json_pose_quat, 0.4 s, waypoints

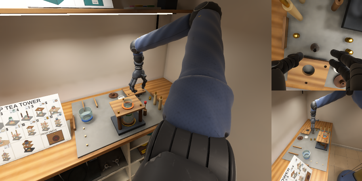R 495 -889 936, -1 2 -100, 46 89 1, 74, tips 0 -49 176, 15 48 178, -15 48 178. Base. Head -62 32. Camera 96 -90 1483, 40 -75 -54, -88 -47 0
{"arm": {"position": [0.495, -0.889, 0.936], "rotation": [0.007, -0.236, -0.972, -0.007], "gripper": 0.074, "thumb": [0.000, -0.049, 0.176], "index": [0.015, 0.048, 0.178], "middle": [-0.015, 0.048, 0.178]}, "base": [0.000, 0.000, 0.000], "head": [-1.083, 0.557]}

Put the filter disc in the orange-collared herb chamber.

{"arm": {"position": [0.499, -0.903, 0.898], "rotation": [0.002, -0.238, -0.971, -0.001], "gripper": 0.075}, "head": [-1.080, 0.558]}
